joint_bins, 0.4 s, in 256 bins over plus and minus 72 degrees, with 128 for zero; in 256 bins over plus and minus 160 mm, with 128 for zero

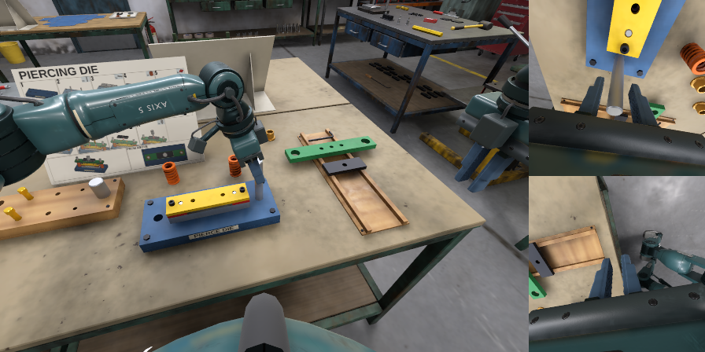R joints 118 71 -103 113 -77 99 -62, 388 -332 213, -1 -1 -100, -97 -26 1, 15. L joints 88 22 -87 86 -89 77 -12, 511 16 119, 6 -26 -96, 97 26 0, 37. Torso joints 365. Base. Head 0 43. Camera 112 0 478, 73 0 -68, 0 -100 0

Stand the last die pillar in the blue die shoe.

128 128 128 128 128 128 128 35 132 128 130 128 131 132 128 94 128 128 128 128 128 128
